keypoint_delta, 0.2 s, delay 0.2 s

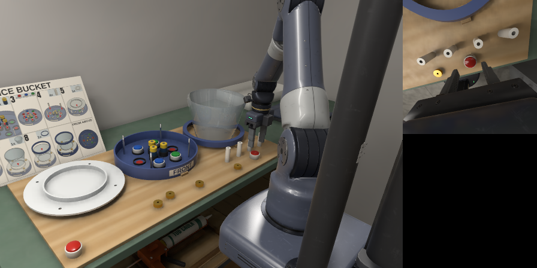R 226 501 1029, 0 100 -1, 71 1 70, 55. Base. Camera 583, 2 42 91, 100 -4 0

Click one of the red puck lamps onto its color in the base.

R501512500500500501500499501 B500500500
